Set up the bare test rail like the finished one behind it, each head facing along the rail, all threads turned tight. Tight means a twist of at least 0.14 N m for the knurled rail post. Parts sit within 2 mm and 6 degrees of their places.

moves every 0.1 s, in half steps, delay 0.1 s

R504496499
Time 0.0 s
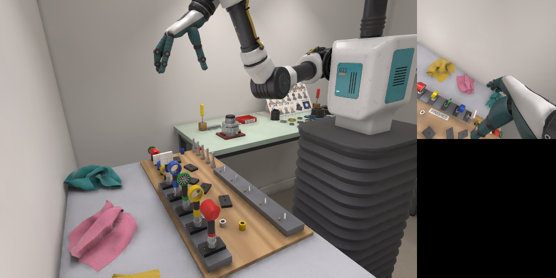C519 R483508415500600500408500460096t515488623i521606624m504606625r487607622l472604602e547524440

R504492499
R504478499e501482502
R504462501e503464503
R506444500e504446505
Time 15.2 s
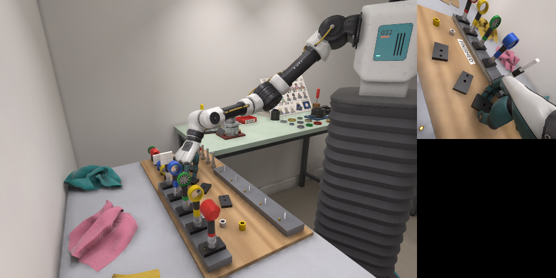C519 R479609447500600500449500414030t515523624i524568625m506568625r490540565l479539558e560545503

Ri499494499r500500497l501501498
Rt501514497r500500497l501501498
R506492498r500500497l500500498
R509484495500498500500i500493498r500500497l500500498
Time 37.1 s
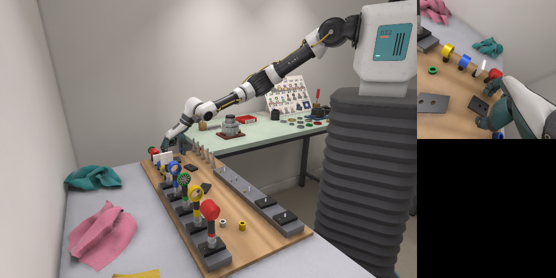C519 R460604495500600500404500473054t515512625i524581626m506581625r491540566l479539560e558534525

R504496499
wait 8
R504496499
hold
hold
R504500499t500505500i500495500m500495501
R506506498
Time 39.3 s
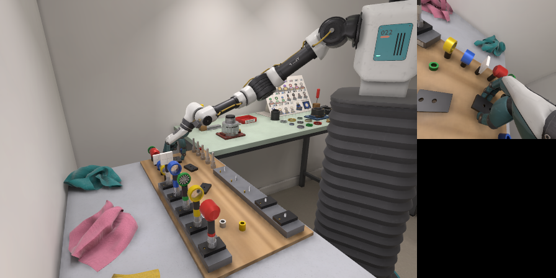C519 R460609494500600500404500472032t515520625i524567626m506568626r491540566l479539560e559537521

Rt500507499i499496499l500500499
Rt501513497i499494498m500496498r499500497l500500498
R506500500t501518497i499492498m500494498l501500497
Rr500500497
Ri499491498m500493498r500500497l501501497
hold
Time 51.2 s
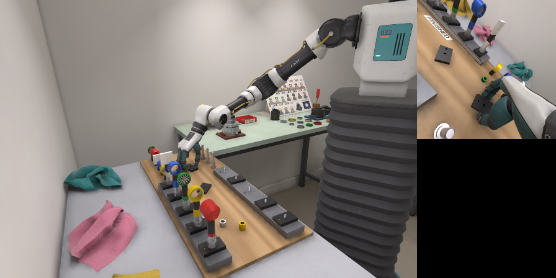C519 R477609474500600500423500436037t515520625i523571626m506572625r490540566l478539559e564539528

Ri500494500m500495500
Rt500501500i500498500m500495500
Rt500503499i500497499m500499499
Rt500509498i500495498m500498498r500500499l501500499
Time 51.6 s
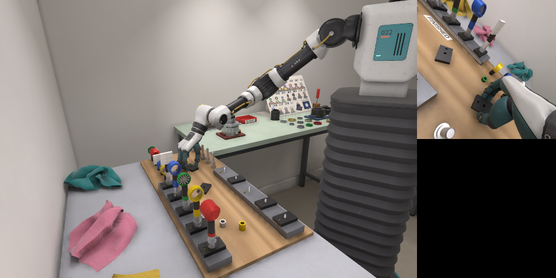C519 R478609474500600500423500436031t515520625i524566626m506567626r490540566l478539559e563539528

Rt501515497i499493498m500496498r500500497l501500497
Rt501518496i499492498m500494498
Rr500500497
Rt501516497r500500497l500500498
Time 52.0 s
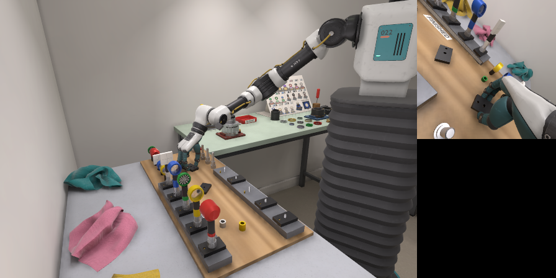C519 R478609474500600500423500436029t515521624i524566625m506566625r490540564l479539557e564539528

Rl500500498
R504494499500502500500r500500497l501501498
R505484496500504500500r500500497l501501498
R512466487500512500500
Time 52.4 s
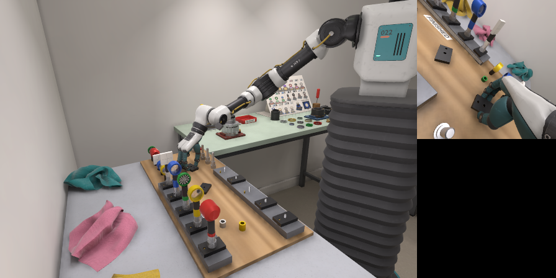C519 R478609474500600500423500436029t515522624i524566626m506567625r490540561l479540555e564539528

R525444474500522500500r500501498l500500498
R546438456502540499500
R562444436502558499500
R574462421500572500500r499501499l500501499
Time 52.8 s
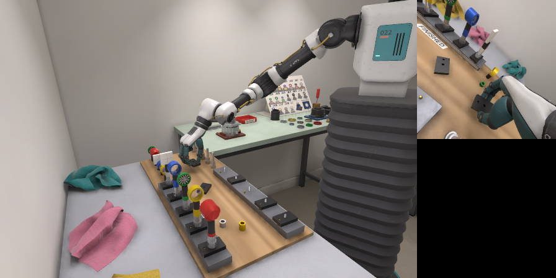C519 R482600469500600500414500449029t515522624i524566626m506567625r491540558l479540552e565537532

R579476413498580501500
R586488406500588500500
R589494403500590500500r500501499l500501499
R592498400501590497500
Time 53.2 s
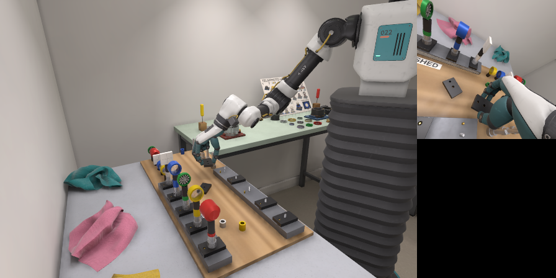C519 R495595456500600499400500492029t515522624i524566626m506567625r490541557l479541552e577556513

R596498398501592497500
R597498396501594497500t502516497r500502499
R593498402502588499500
R581498412502578499500
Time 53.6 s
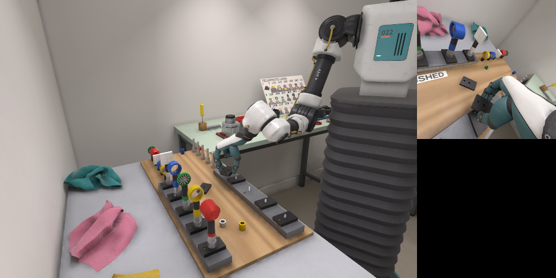C519 R515595435500600499419500559029t515522624i524566626m506567625r490542556l478542551e592562475

R562502436499558498500
R542506458499540498500
R524506479499522498500
R513500489500512500500
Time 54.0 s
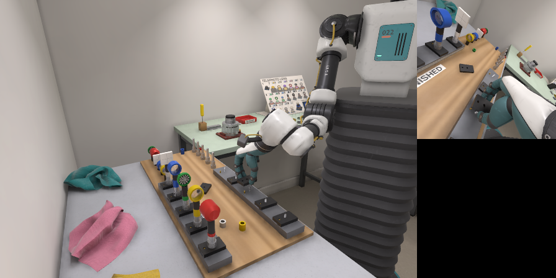C519 R527596421500600500451500587029t515522625i524566626m506567625r490543556l478542551e596556456

R507498495
R505498496500502500500
hold
hold
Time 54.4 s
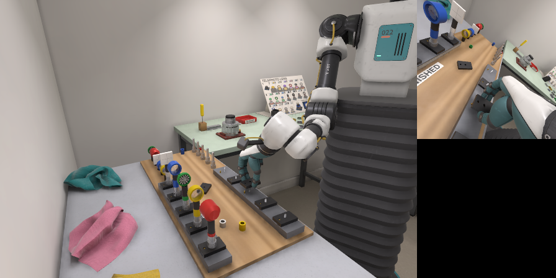C519 R529596419500600500456500590029t515522625i524566626m506567625r490543556l478542551e596554453

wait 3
R503496501
hold
hold
R503498501
R501502502500502500500
R499508503500504500500
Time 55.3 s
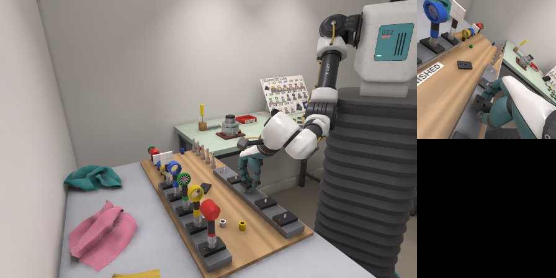C519 R529596419500600500456500590029t515522625i524566626m506567625r490543556l478542551e596554453

R501506502
R503504501
R503504501
R503506501
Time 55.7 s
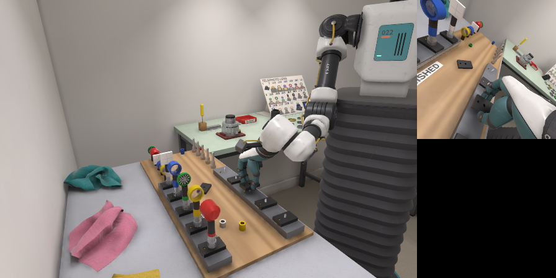C519 R528598419500600500458500591029t515522625i524566626m506567625r490543556l478542551e595554453

R503508501
R503508501
R503510501
R502508499
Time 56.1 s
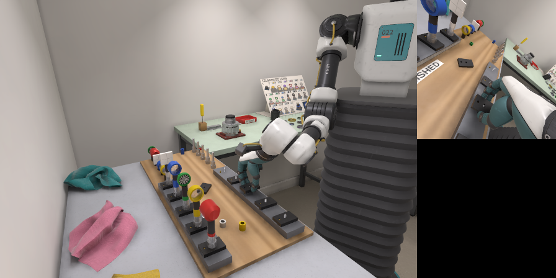C519 R529600419500600500458500591029t515522625i524566626m506567625r490543556l478542551e595554454

R502508499
R503506501
R503504501
hold
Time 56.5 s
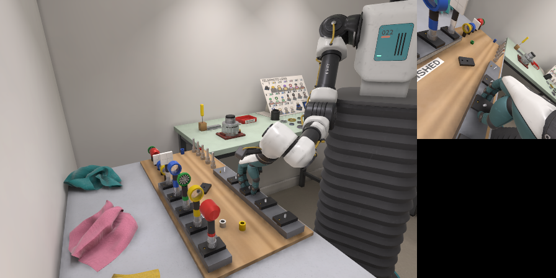C519 R528603419500600500458500591029t515522625i524566626m506567625r490543556l478542551e595554454

hold
Rt501511498i499494498m500496499
Rt500503500i500498500m500499500
Rt500499500i500501500m500501500
Rt500497500i500504500m500503500
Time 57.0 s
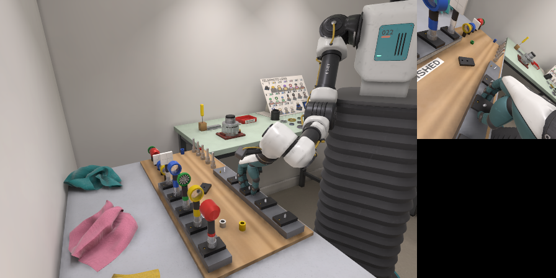C519 R528603419500600500458500591029t515522625i524566626m506567625r490543556l478542551e595554454

Rt500495500i500507500m500506500
Rt500483499i500520499m500518500r500499502l500499501
Rt500473499i500528499m500522500r500498506l501498505
Rt501474498i499529497r500498504l500498504
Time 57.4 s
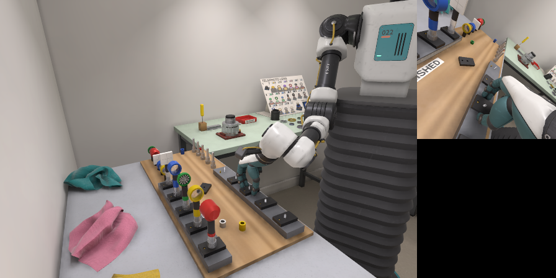C519 R528603419500600500458500591043t515516625i524574626m506575625r490543556l478542551e595554454

Rt500491499i499515498m500513500r500498506l501498506
Rt500504500i500499500m500508500r500499505
Ri500493502m500506500r500499505l501499504
Rt500505501i500493502r500500502
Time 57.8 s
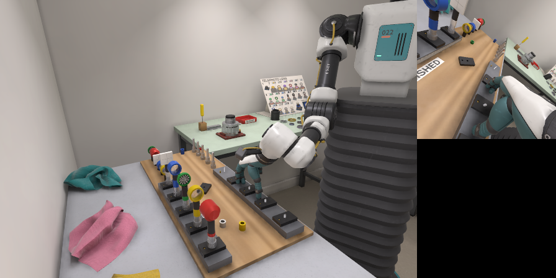C519 R528603419500600500458500591085t515496624i523599624m506593625r490540563l479539557e595554454

Rr500500501
hold
R503492501m500500501r500500501
R503478501m499499501
